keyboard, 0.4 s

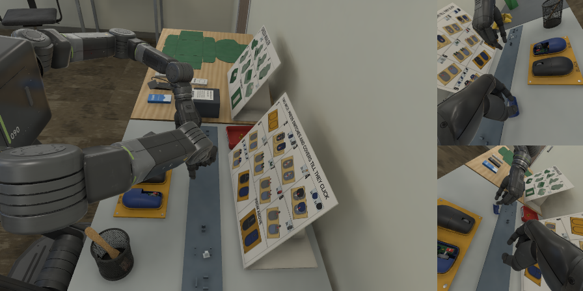R -23 590 571, 0 100 1, 19 -1 98, 11, tips 15 28 124, 15 65 125, 6 44 75, -10 40 66, -21 39 60. L -84 634 761, -17 98 -6, -55 -4 84, 2, tips 14 -34 125, 16 -59 125, 7 -43 74, -10 -40 66, -21 -39 59. Base. Camera 1493, 5 65 76, 100 -7 0

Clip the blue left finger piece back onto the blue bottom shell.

L> d3 f1 w5 k8 e5 j13
